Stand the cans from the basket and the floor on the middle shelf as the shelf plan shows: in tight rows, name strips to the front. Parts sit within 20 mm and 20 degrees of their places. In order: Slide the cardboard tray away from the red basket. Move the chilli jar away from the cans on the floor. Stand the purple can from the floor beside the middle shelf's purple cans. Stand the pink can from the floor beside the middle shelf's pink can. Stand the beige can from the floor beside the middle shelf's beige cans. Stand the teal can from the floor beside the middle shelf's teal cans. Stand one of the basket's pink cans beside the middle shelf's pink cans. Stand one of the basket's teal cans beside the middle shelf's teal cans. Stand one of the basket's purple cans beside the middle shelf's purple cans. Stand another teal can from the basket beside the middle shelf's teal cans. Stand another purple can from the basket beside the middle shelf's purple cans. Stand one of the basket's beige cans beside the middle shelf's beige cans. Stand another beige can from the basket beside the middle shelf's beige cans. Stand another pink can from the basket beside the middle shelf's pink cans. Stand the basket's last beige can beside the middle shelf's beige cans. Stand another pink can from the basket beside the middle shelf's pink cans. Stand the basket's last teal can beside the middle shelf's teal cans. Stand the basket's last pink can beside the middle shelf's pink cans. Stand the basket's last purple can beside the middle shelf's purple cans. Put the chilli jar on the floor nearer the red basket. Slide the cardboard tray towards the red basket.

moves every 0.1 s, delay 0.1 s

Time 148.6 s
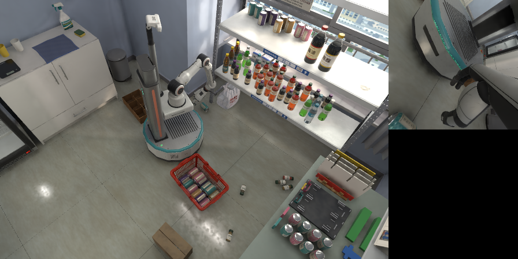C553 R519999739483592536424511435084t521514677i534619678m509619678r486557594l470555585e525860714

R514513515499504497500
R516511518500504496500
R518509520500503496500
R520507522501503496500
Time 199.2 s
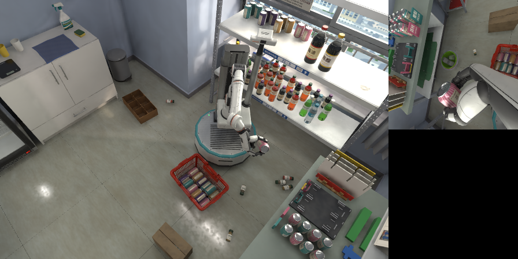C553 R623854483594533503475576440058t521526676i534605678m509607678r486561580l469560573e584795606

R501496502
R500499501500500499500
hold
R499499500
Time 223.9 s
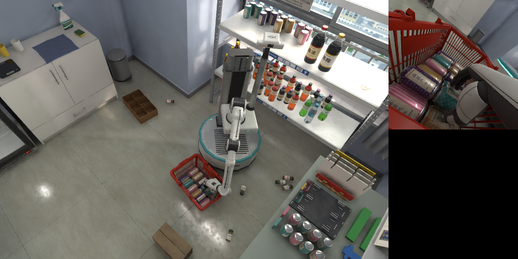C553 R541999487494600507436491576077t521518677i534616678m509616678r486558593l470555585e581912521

R497506504500500501500
R495507508502500502500t501498500
R494508510503500502500
R494508512
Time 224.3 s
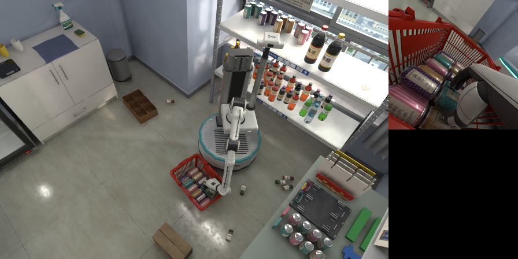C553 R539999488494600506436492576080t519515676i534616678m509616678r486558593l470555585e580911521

R496507511503501501500t504503501
R497505509502501500500
R496503509499500498500t503502501
R495502510495500496500t503504501
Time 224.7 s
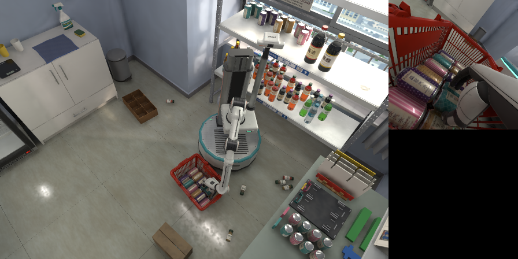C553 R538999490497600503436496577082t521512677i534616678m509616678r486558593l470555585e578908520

R494500511492500494500t503507500
R493499512491500492500t502510500
R493500512489501490500t502512500m500503501
R493501512488501489500t502514500m500505502
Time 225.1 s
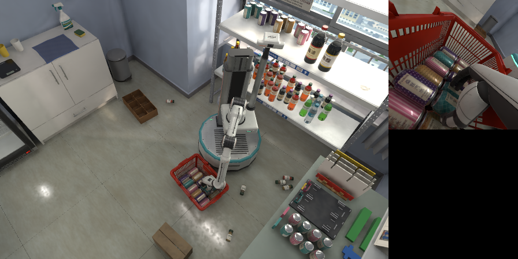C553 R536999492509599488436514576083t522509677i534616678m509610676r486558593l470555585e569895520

R494503511489500489500t501516499m501508502
R496505510490500490500t501517499m501509503
R499509507492501492500t502517499m501509503
R501513504495500494500t502517499m500509503
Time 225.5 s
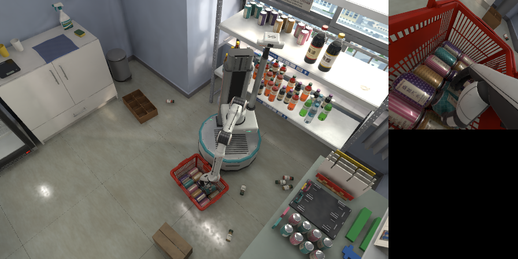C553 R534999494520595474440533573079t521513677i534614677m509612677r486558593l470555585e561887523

R504514501496500495500t502517499i500502501
R506515499495500495500t503518499i500503501m501511503
R507515497495499494500
R509516496495499494500t503514499i501506501m501514503
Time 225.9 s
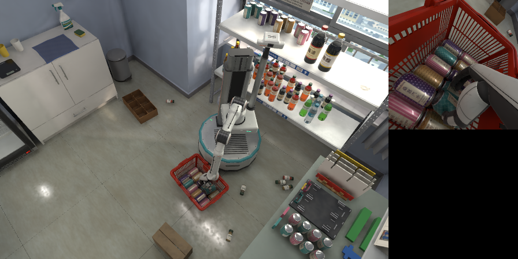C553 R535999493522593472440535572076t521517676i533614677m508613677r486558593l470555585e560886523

R510516495i501506502m501515503
R512516493497499496500
R514516490500499498500t502504500i501507502m501516503
R516516488502498500500t499490501m501515503
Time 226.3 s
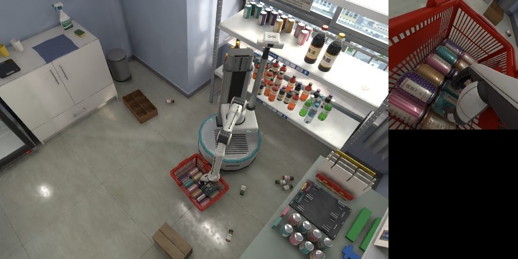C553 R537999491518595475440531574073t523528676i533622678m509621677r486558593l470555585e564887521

R516517487503498501500t498486501
R514517488503499501500t498488500m500506503
R512517490502499501500t499494500i500493500m500502504
R510516493501499501500t500504500i500501500m499501502
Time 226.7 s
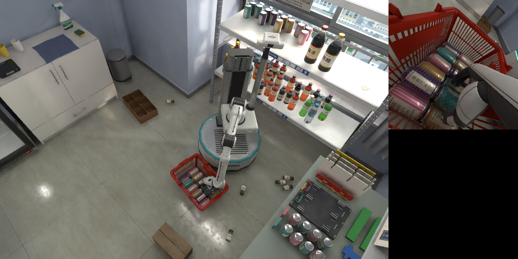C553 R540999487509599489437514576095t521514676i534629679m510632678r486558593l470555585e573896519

R508515495499500499500t500512500i499495499m499490500
R506514497497500498500i499493499m499489500
R505513498496500497500t500509500i499490499
R504512500496500497500t500508500i500490500m499488501
